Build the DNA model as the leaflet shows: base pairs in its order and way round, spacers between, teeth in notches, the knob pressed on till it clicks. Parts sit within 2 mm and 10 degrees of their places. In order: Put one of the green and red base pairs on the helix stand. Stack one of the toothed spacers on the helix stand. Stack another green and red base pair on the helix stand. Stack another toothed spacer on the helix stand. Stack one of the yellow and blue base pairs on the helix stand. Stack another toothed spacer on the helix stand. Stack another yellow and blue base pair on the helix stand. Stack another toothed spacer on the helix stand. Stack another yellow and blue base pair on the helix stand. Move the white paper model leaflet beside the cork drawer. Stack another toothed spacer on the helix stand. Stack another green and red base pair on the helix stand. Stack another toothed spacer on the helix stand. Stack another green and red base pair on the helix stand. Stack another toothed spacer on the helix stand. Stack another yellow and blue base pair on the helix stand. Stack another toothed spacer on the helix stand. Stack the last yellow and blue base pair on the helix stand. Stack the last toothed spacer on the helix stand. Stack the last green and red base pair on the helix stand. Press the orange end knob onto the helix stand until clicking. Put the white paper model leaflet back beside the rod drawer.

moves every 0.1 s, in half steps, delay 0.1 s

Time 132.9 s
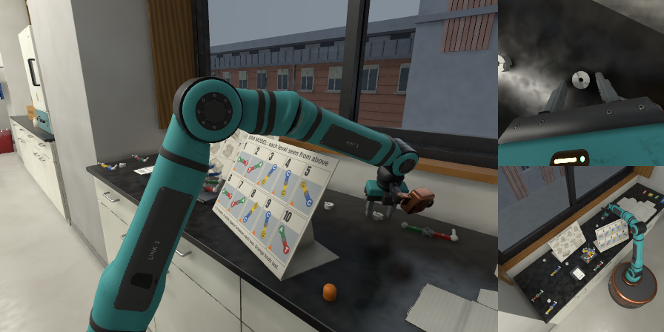C517 R602605460505593535599500486041

hold
hold
R497496501500500500492
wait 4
R497484501
R492468502
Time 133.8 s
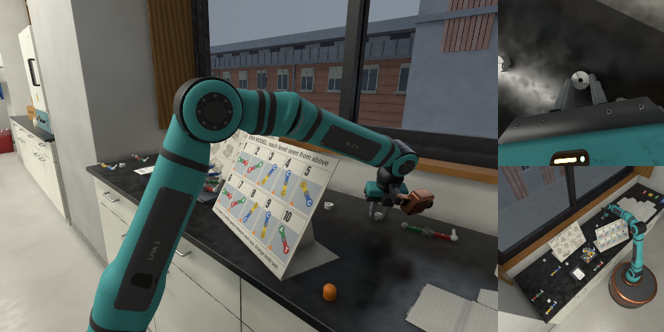C517 R602605460505593535599500486030

R471444511501496498500
R444426519500492500500
R414412532500478500500
R395402539500464500500
R384400544500450500500
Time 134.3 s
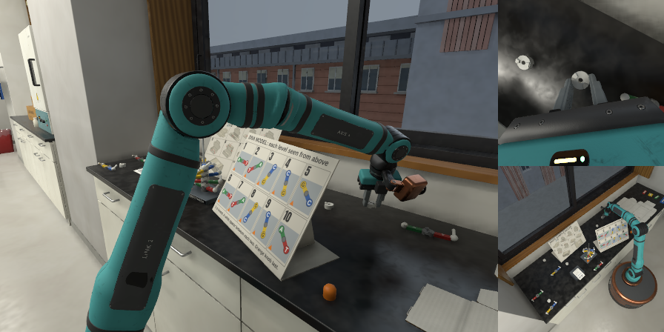C517 R595593463503593536600500491030

R382398544500442500500
R378400545502438501500
R376402547500436503500
R376404548500434503500
R375404548501434502500
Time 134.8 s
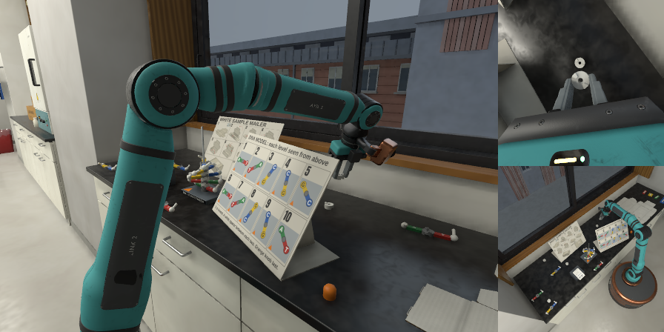C517 R569572473489593534595499532030

R375408546501434502500
R372410547501436502500
R370414548501436502500
R367416548500436502500
R366420548500434502500
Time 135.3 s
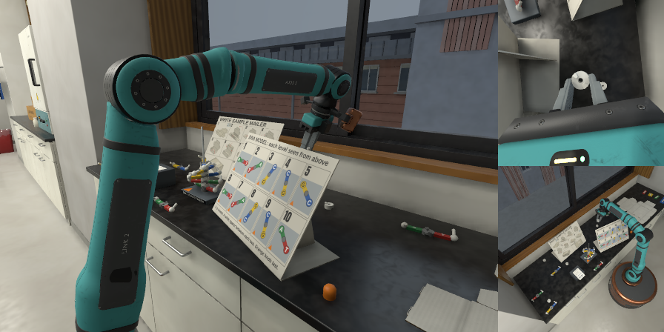C517 R542552483475594524569500573030

R364424549500434502500
R361430551500436502500
R359438551502436502500
R354448551501438502500
R353458551501440503500
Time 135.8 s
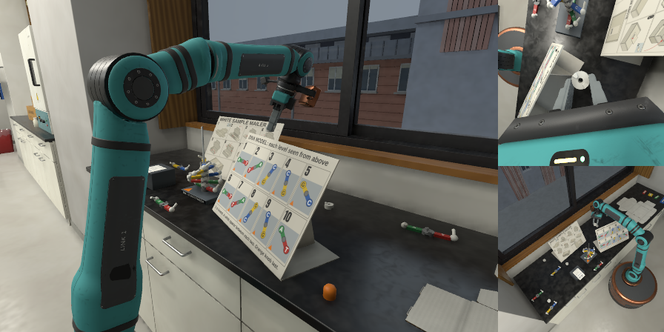C517 R512537494466594509526500596030

R350470552499452502500
R351480553501466503500
R353488553502482501500
R360494549502492501500
R378498540
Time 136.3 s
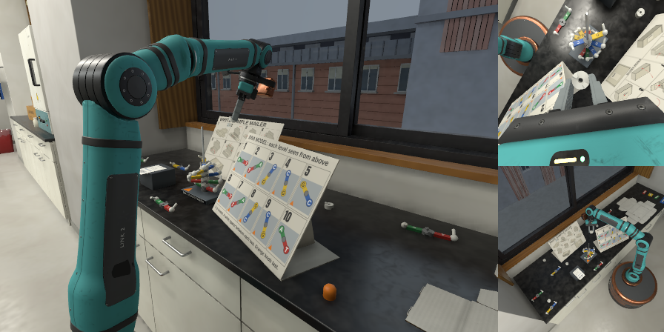C517 R480531506465594497493500600030

R401504534
R434510521
R461514513
hold
hold
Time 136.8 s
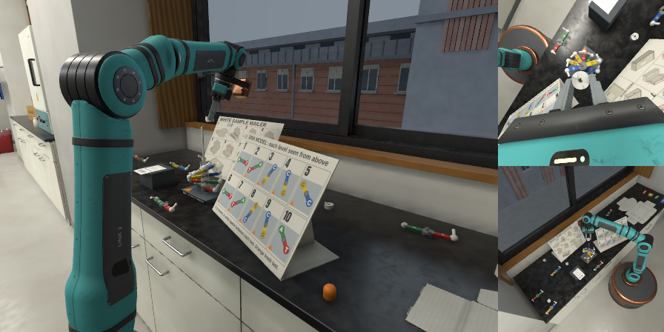C517 R460532513465594497492500600030

R499498499
hold
hold
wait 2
R503498494
hold
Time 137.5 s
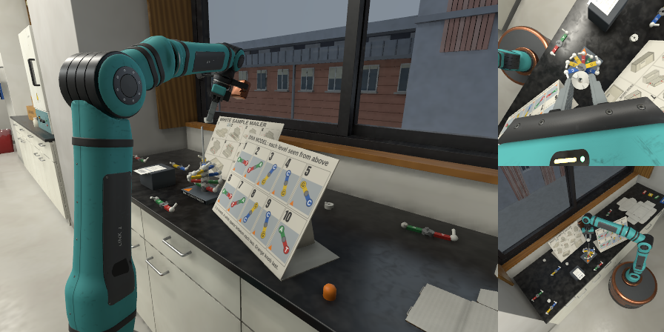C517 R460533514465593497492500600030

hold
hold
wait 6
R488500495
R475502491
R465506491
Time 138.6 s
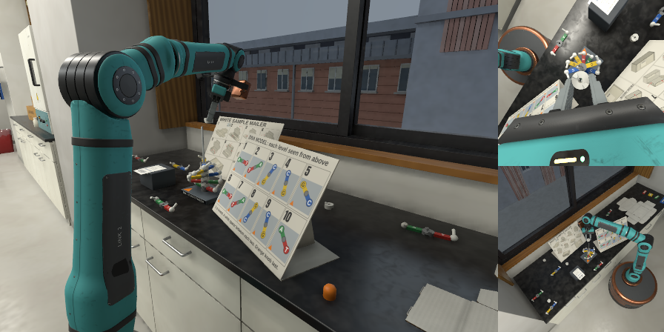C517 R458533513465593497492500600030

R466508491
R477514493
R487522494
R496538496
R499556499
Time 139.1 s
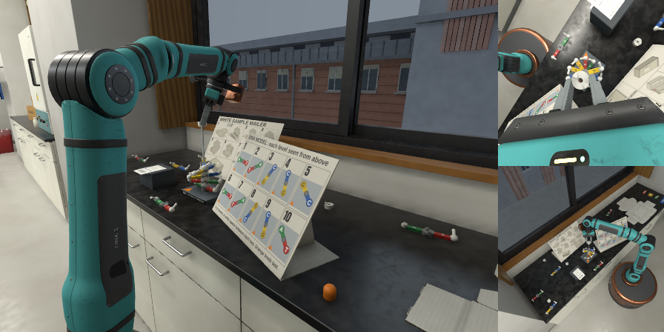C517 R454537512465593497492500600030

R500582497
R500604497
R500616497
R500614497
R500594497
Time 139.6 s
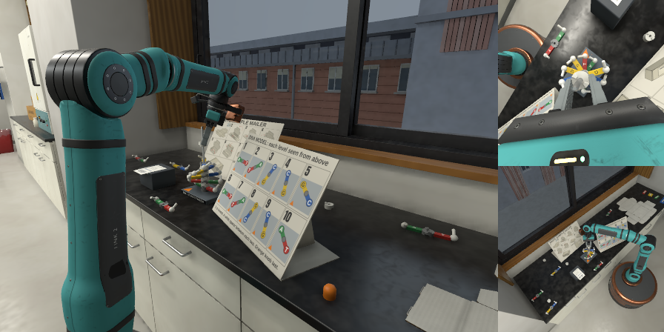C517 R454557512464593497492500600029

R498572496
R500546497500500500504
R500528497500500500500
R500512497
R500504497
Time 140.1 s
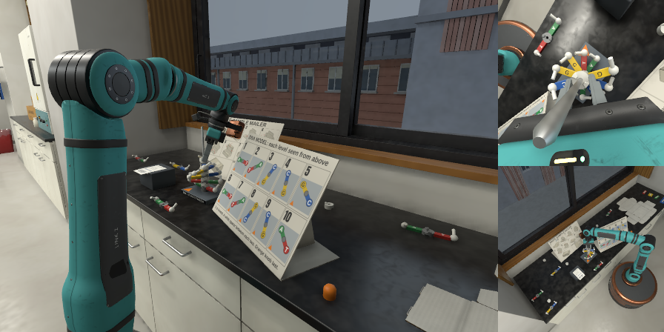C517 R454571512464593497492500600029

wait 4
R500496497500500500517
hold
hold
R500494497
R500482497
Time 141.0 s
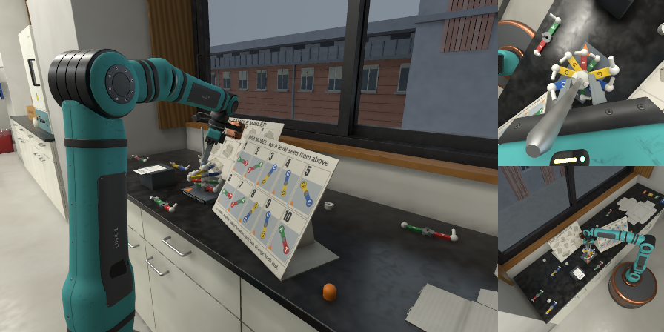C517 R454571512464593496492501600029

R501468499
R513442498
R530424500
R558420501
R581430503
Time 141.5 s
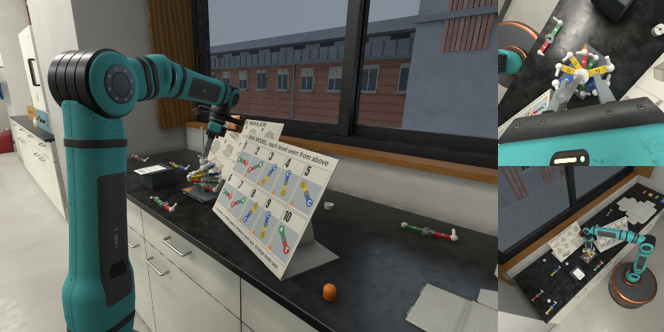C517 R457561512464593497492500600046

R581446497
R564456482
R523466456501504499500
R488472433500510497500
R445484411501526493500
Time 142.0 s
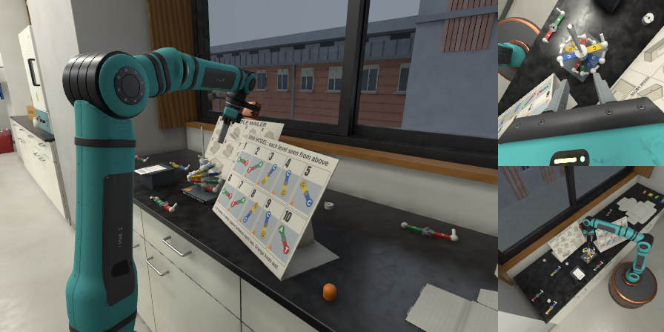C517 R470551510464593497492500600046

R419500401501544490492
R400528408499556489500
R393552419497562488500
R393576438496562488500
R392588448496564486500
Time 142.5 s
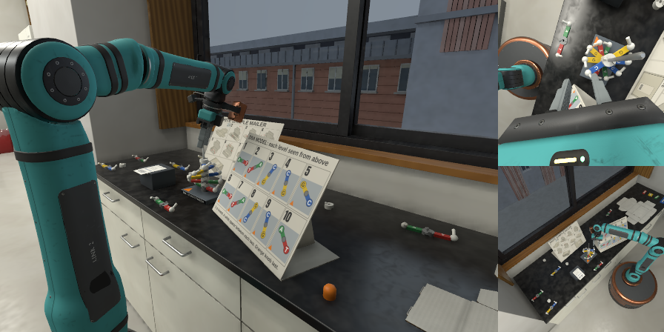C517 R453554491471595507524500597038

R396598457494562488500
R403606462494562489500
R416614468492556491500
R429616472494546492500
R449606480497528497500
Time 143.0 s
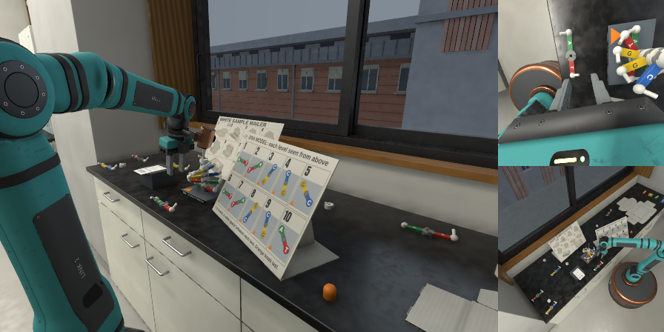C517 R431576482485598513566500575038

R468590488
R485564493
R492542497500500500500
R496520497
hold
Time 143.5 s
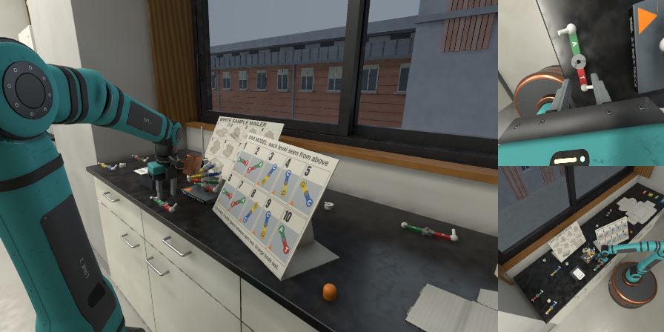C517 R424595480488598513575500567038

R500500498
hold
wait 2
R498512498
R500526500
R500540500
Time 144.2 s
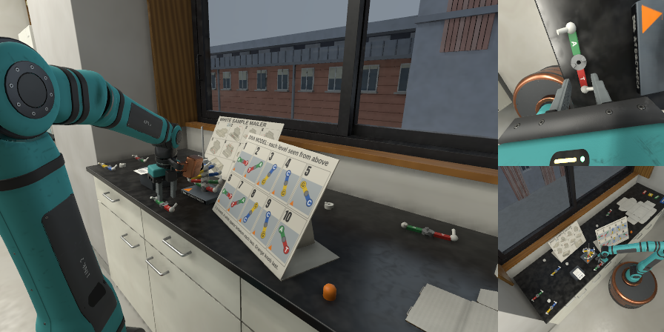C517 R424598479488598513575500567038

R500542500
R498534498
R498522498500500500472
hold
hold
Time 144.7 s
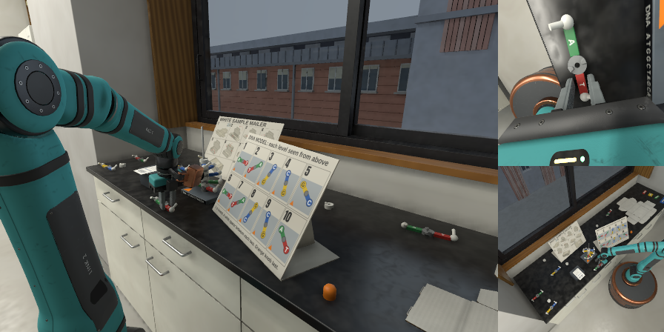C517 R424605480488598513575500567015

hold
R500482500
R500462500500500500494
R506426501
R511396504
R521368510
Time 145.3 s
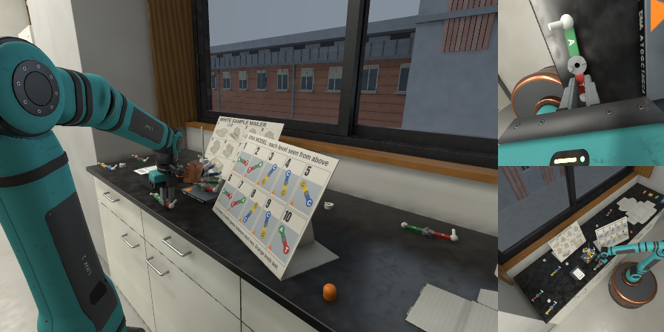C517 R424600480488599512575500567015

R530354515
R539348521500496500500
R543348523
R548352528500494500500
R553356534
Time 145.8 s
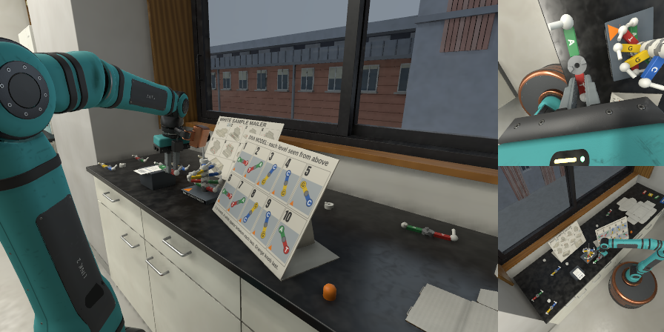C517 R431569483488598513574500568015

R563362544500494500500
R571370554
R579392566500494498500
R583416574
R576444574
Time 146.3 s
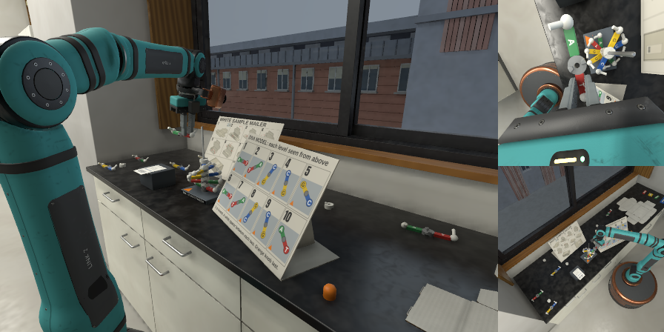C517 R445540494487598512571500570015

R565466564
R543488543
R526502522
R510506509
hold
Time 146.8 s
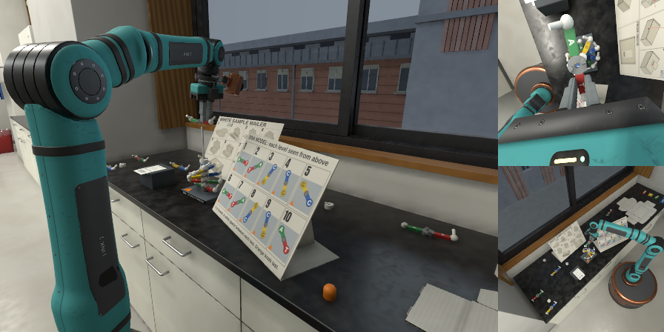C517 R458533506488599512570500571015

hold
hold
hold
R499506496
R499514496
R499526496
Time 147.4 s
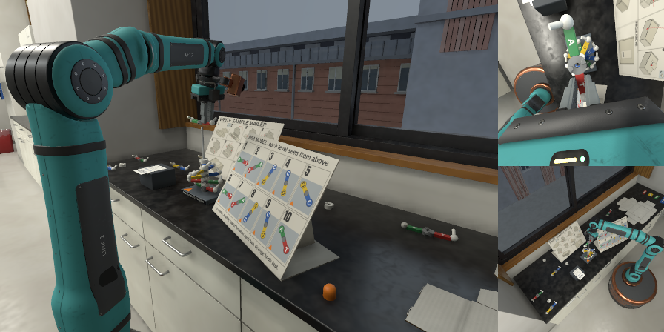C517 R458534507488599512570500571015

R501534496
R501558496
R501582496
R498606498
R498614498
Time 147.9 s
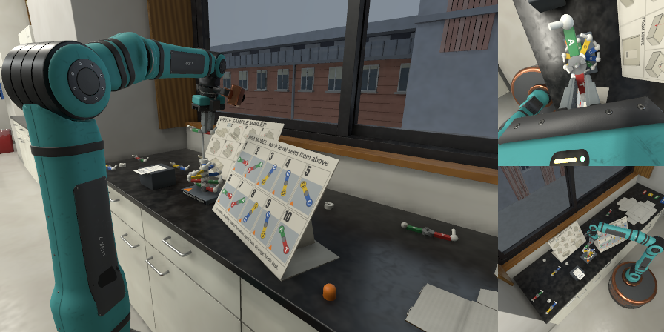C517 R458544507488599512570500571015

R498604498
R499584496
R501556496
R501534496
R500514498
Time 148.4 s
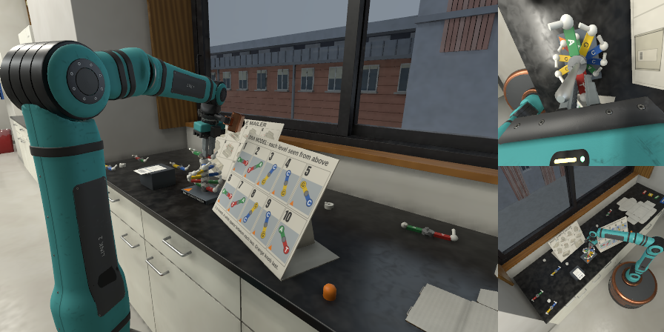C517 R458566507488599512570500571015

R498504498
R498500498500500500500
hold
hold
R500498498500500500517
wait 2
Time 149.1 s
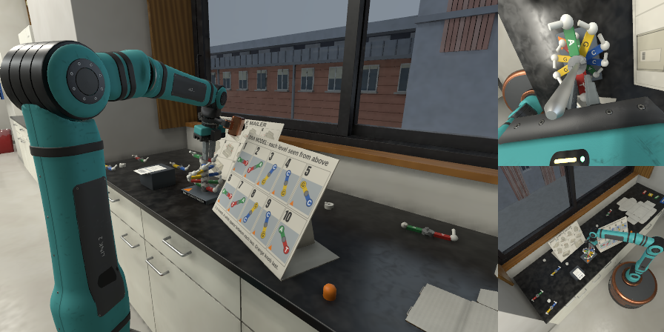C517 R458568506488598512570500571016

R498494498
R498482498
R498464498
R500428498
R501396496
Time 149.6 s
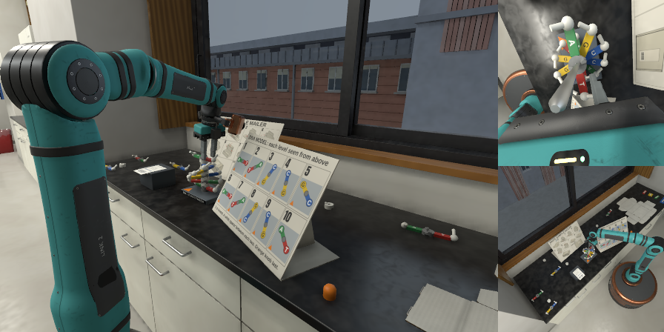C517 R458566507488598512570500571032

R500364498
R498354500
R494362509502500502500
R488384520
R477426544503502505500
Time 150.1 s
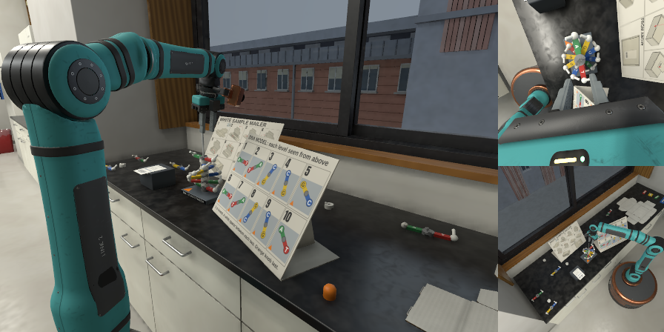C517 R458537507488598513570500571032

R467466569503502505500
R455514596505504507500
R447548611507504507522
R443576618507504507500
R443590615509504507500
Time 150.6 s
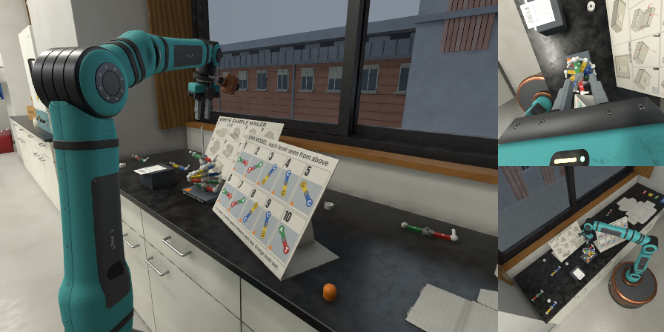C517 R451533523485598515572500570038

R446598611510504509500
R449602607510504508500
R450606603508504508500
R451608601508504508500
R452612598509504507500
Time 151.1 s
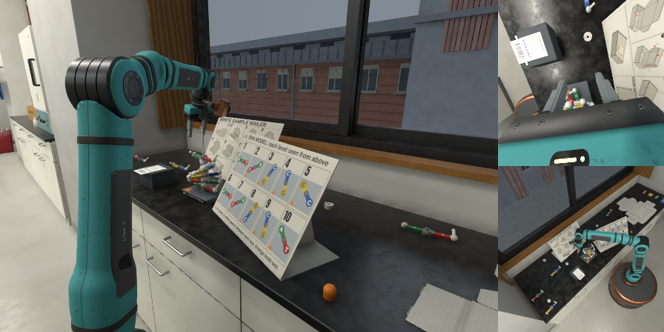C517 R438557550480595522574500567054

R455614595509504507500
R459618588507502505500
R464618577505502503500
R472610558
R481594538
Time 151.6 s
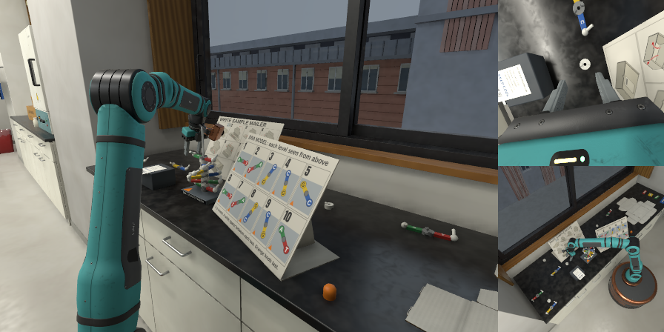C517 R430580569476594526575501566054

R489568518
R495544507
R498522500502500500500
hold
hold
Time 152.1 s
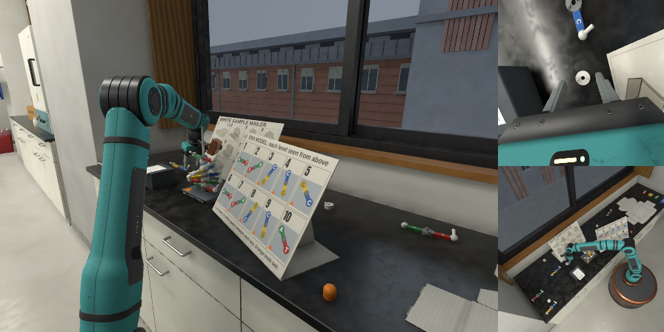C517 R427596574476593527575500566054

hold
hold
R500510498500502500500
R502524498
R502540498
R502542500500502500500
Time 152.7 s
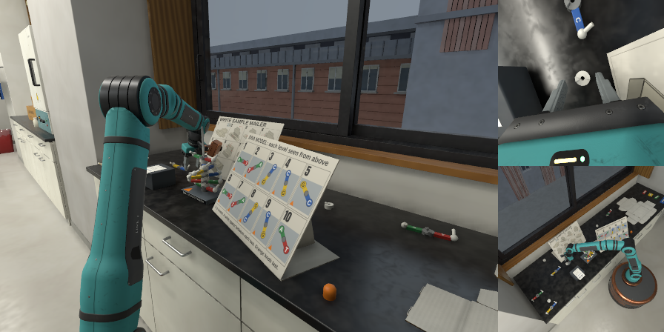C517 R427598574477593527576500565054

R500532498
R500520498500502500469
hold
hold
hold
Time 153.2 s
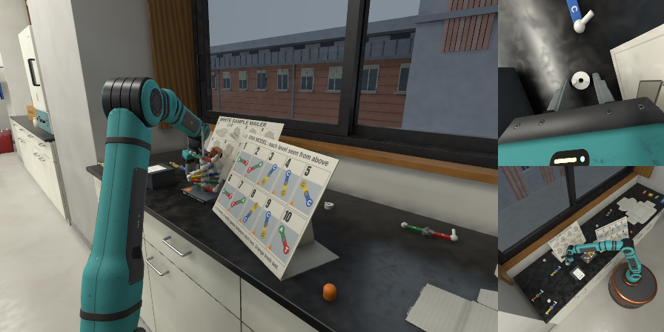C517 R427605574477593527577500564033

hold
R500496498
R500496498500500500491
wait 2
R500482498
R499462494
R493424485
R486394474
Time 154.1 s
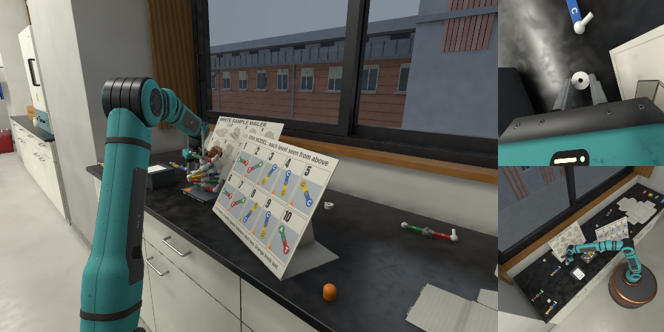C517 R427603574477593527577500564030

R480368457
R483360440
R496362421
R512368407500496500500
R527378395500480500500
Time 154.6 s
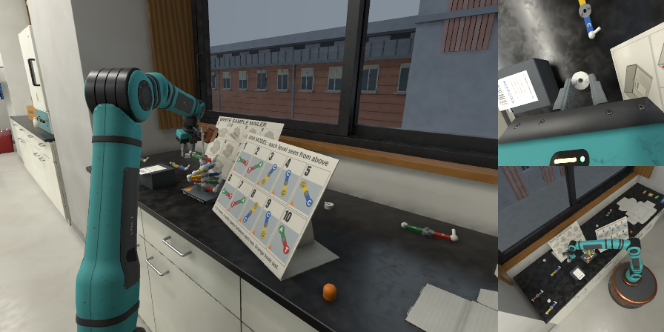C517 R424577565477593527577500564030

R535384392500458500500
R542390387500436500500
R547392387500424500500
R552396384498418500500
R557400384498420500500
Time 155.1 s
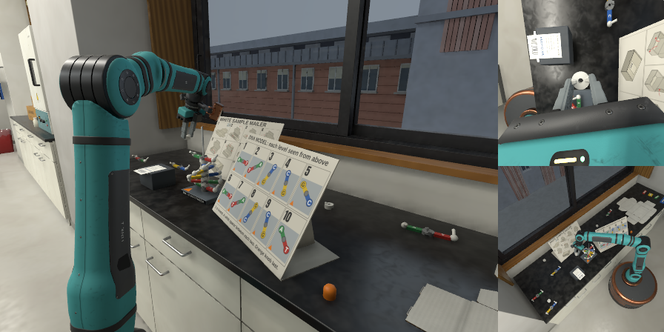C517 R433549539469593518547499588030

R566412387498436500500
R573426392499458502500
R575448409499480502500
R568468427
R551492452
